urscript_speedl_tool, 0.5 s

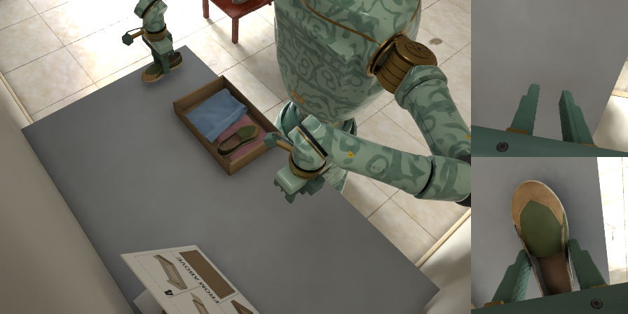R -221 879 886, 0 100 0, -61 0 79, 45. L 149 751 370, 1 100 0, 80 -1 60, 25. Base. Camera 926, 2 85 52, 100 -2 0

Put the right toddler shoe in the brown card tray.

speedl(in_tool([-0.015, -0.065, -0.105, 0.00, 0.00, 0.00]), a=5) # right
rq_move(165) # right
speedl(in_tool([0.000, 0.000, 0.000, 0.00, 0.00, 0.00]), a=5) # left
rq_move(196) # left
set_base([0.000, 0.000, 0.000])
